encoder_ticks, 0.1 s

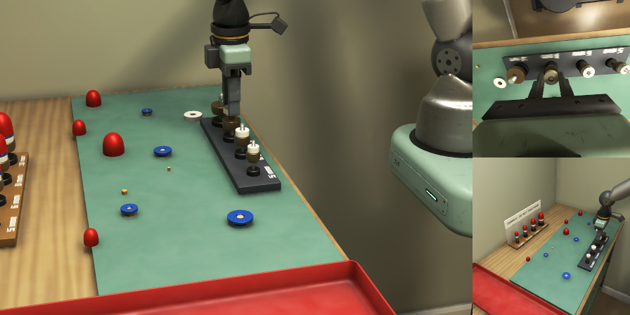R joints 59 22 53 120 -23 49 7, 440 -102 956, 0 0 -100, 0 100 0, 29. Torso joints 497. Camera 738 1160 1435, -22 -89 -41, -97 24 -1
2723,2295,2648,3417,1784,2601,2129,29,497

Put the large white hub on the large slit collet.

2715,2302,2641,3421,1775,2592,2136,0,497
